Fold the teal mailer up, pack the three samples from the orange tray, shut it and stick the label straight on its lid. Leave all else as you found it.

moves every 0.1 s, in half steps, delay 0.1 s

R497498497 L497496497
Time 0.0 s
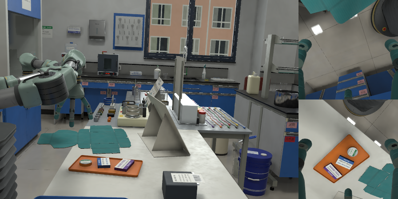C510 R425580553500600500482500598142t500418647i571541647m429541647e423539485 L331591675500600500518500402142t500582647i571459647m429459647e386541634

R497492497 L499492499
R497478497e500482503 L499478499e503486497
R497464497e500466503 L499462499e503470497
R497454497e500458503 L498454496e504460498
R498462496e501466501 L498462496e504468498
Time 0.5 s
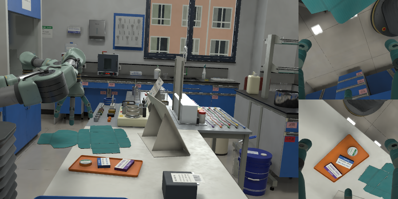C510 R425576553500600500482500598142t500418647i571541647m429541647e423534485 L331587675500600500518500402142t500582647i571459647m429459647e386536634

L498478496
hold
R499498499
hold
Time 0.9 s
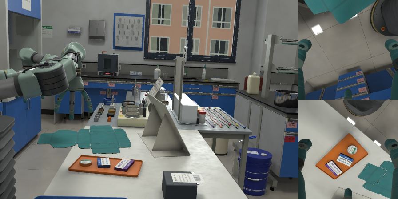C510 R425573553500600500482500598142t500418647i571541647m429541647e424531485 L331584675500600500518500402142t500582647i571459647m429459647e386533634

hold
hold
hold
L497496497
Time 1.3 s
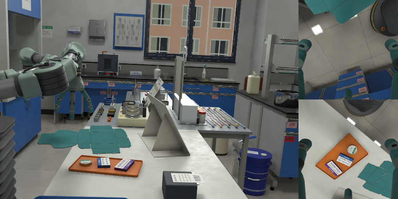C510 R425573553500600500482500598142t500418647i571541647m429541647e423531485 L331583675500600500518500402142t500582647i571459647m429459647e386533634

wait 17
L496494496
L490488490499500501500
L481476482496500504500e497494500
L471464472490502507500e494490503
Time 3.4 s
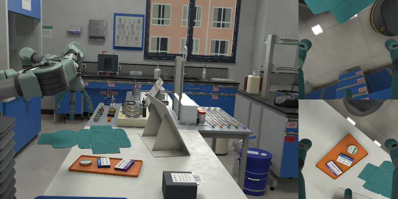C510 R425573553500600500482500598142t500418647i571541647m429541647e423531485 L330583675500600500518500402142t500582647i571459647m429459647e386533634

L462452464489502509500e492482503
L452442454485500510500e487472505
L447432443480498512500e485468505
L441422432478498512500e480464506
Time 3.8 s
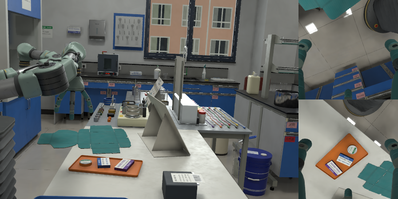C510 R425573553500600500482500598142t500418647i571541647m429541647e423531485 L325576669495600494517494402142t500582647i571459647m429459647e384529635

L436414419473496513500e479460505
L434408409471494511500e473454505
L434402398468492511500e470452505
L438398388465490508500e468452505
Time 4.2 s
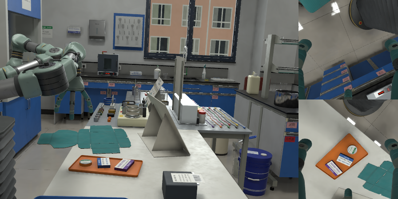C510 R425573553500600500482500598142t500418647i571541647m429541647e423531485 L314562656489597479520482404142t500582647i571459647m429459647e380521636

L444394382463486506500e468454505
L452394376460484504500e465454505
L459394375460480501500e463456504
L469396376460478498500e463458504
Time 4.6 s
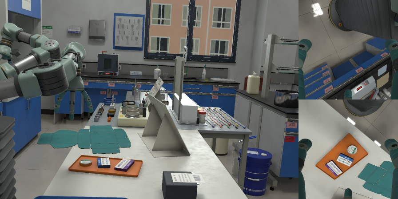C510 R425573553500600500482500598142t500418647i571541647m429541647e423531485 L305544636488590459528463411142t500582647i571459647m429459647e373512637

L478400379463478495500e463462504
L488404386465478494500e465464502
L495410393467476491500e468468502
L501418404469476489500e468472502
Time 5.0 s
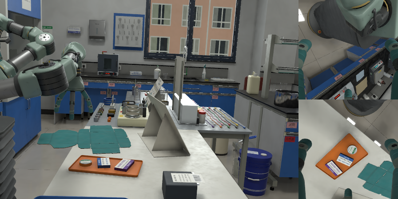C510 R425573553500600500482500598142t500418647i571541647m429541647e423531485 L301527615496580440537445425142t500582647i571459647m429459647e366505637

L505426416471478489500e470476502
L507436429474480489500e476482502
L509444442479482491500e480486503
L509456453483486492500
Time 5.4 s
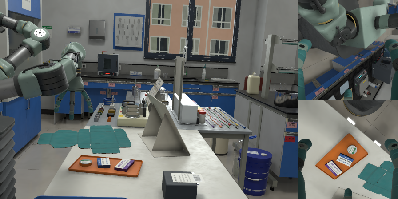C510 R425573553500600500482500598142t500418647i571541647m429541647e423531485 L303512598512567427542430443142t500582647i571459647m429459647e359498637

L506466467487490493500
L504478479491494495500
L501488487
hold
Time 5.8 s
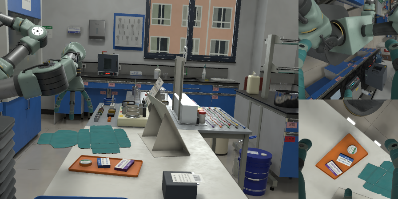C510 R425573553500600500482500598142t500418647i571541647m429541647e423531485 L305507593518561423543425450142t500582647i571459647m429459647e357497638

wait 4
L496498496
L494496494
hold
hold
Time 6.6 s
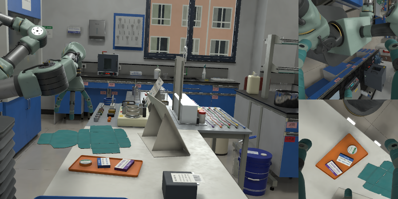C510 R425573553500600500482500598142t500418647i571541647m429541647e423531485 L305506593519561423543424451142t500582647i571459647m429459647e357497638

hold
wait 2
L498494496501500501500
L501488493502502504500
L504480490503504506500e511512503
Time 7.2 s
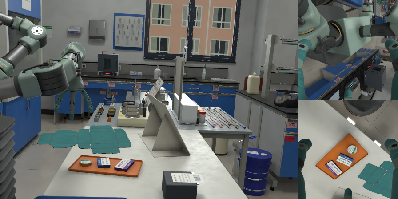C510 R425573553500600500482500598142t500418647i571541647m429541647e423531485 L305506592518561423543425451142t500582647i571459647m429459647e357497637

L510474487503506508500e514520508
L517466486503508511500e514524511
L524458484503510514500e520528511
L534452482503510517500e521530509
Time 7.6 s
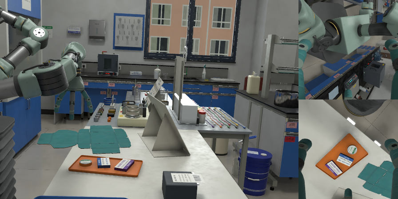C510 R425573553500600500482500598142t500418647i571541647m429541647e423531485 L307501591511564424546428447142t500582647i571459647m429459647e359499638

L545446479502512518500e521534512
L557442475500512520500e523538514
L573438473496514521500e526544516
L589440471493514524500e527546515
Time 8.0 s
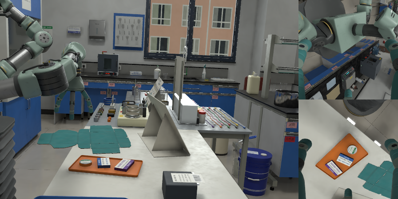C510 R425573553500600500482500598142t500418647i571541647m429541647e423531485 L317491587497565424550435443142t500582647i571459647m429459647e363505640

L608442471491512527500e527552518
L630450472488510527500e527556518
L651460473484508529500e523558519
L669478477481506529500e524564518
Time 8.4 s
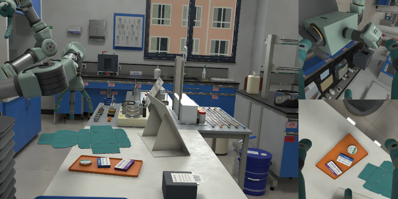C510 R425573553500600500482500598142t500418647i571541647m429541647e423531485 L338482583481558420556440443142t500582647i571459647m429459647e367513643

L685498481479502527500e520566519
L699522486478496526500e522568518
L708550489481488520500e516566518
R497498497 L712582487489480509500e509558517
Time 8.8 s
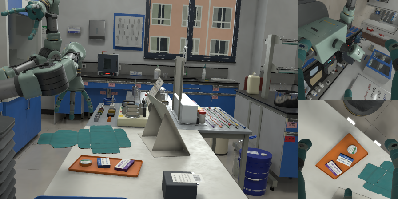C510 R425573553500600500482500598142t500418647i571541647m429541647e423531485 L371484581473543414565443451142t500582647i571459647m429459647e371524646

L703614482503470489500e502542516
L691636481526464464500e489520514
L675650491548462441500e482500513
L662652514568466426500e478486512
